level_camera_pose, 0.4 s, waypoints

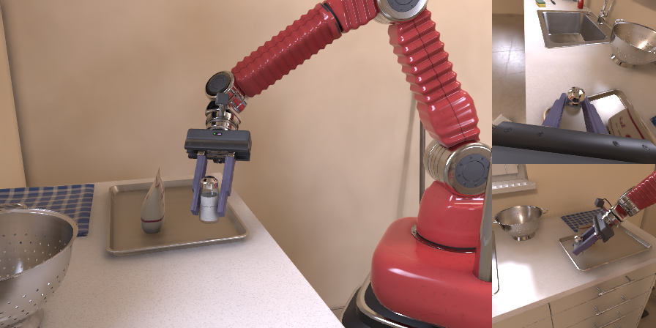R -71 303 774, -11 71 -70, -99 -1 15, 39. Camera 376, 0 27 96, 100 0 0
R482576444489571430401499515039

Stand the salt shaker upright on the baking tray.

R480579455489571431401499515034
